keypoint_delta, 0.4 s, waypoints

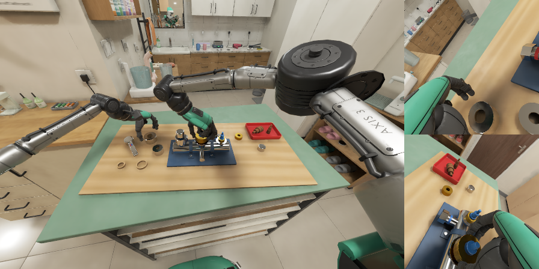R 5 357 393, 0 100 2, 100 0 -8, 41, tips 16 18 124, 24 74 125, 6 74 125, -10 43 56, -22 42 51. L -236 405 464, 1 100 0, -42 0 -91, 75, tips 15 -2 124, 24 -91 125, 6 -91 125, -10 -40 66, -21 -39 60. Base. Head -11 36. Camera 1334, 1 67 75, 100 -2 0

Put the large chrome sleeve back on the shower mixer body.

R499499500498500486506499515t500497500i500503500m500502500r500500500l500500500 L500500500498500496502500504t499500500i500500500m500499499r500500500l500500500
